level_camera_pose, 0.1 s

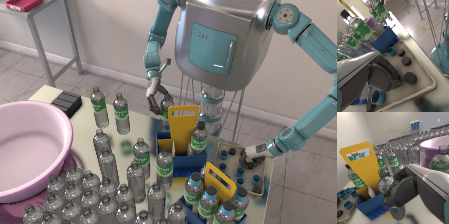R 10 853 882, 64 57 -51, -63 1 -77, 51, tips 16 14 124, 21 80 125, 4 80 125. L 356 984 691, 0 100 0, 99 0 -12, 20, tips 16 -29 124, 21 -64 125, 3 -64 125. Base. Camera 1003, 2 71 71, 100 -2 0
R502713471564557449437501423051t500500500i500500500m500500500 L589746423500600500599500488020t500500500i500500500m500500500 B500500500

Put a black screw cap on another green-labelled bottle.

R502713471564557449437501423036t502523496i499485497m500492498 L589746423500600500599500488005t502479493i499514495m501508497
